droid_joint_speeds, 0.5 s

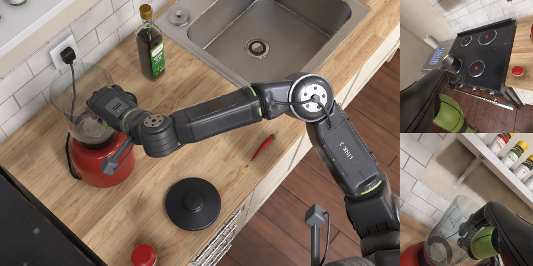R joints -39 138 37 76 -114 65 -101, 628 -477 327, 30 -33 -90, 62 -65 44, 0, tips 16 37 124, 21 53 125, 4 50 125, -13 52 122, -28 66 109. L joints 144 7 -81 81 105 -103 77, 359 -51 446, 0 0 -100, -100 0 0, 96, tips 15 12 123, 21 -106 124, 4 -106 125, -13 -107 122, -28 -104 102. Torso joints 428. Camera 458 67 1287, -4 -45 -89, -100 7 1

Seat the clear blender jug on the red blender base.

[-0.01, 0.00, 0.00, -0.01, 0.00, -0.01, 0.00, 0.78, 0.001, -0.086, 0.026, 0.003, 0.065, 0.015, -0.001, 0.041, 0.004, -0.003, 0.047, 0.005, 0.001, 0.021, 0.003, 0.00, -0.01, 0.00, -0.01, 0.00, 0.00, -0.01, 0.00, 0.000, 0.000, 0.000, 0.000, 0.000, 0.000, 0.000, 0.000, 0.000, 0.000, 0.000, 0.000, 0.000, 0.000, 0.000, 0.000]
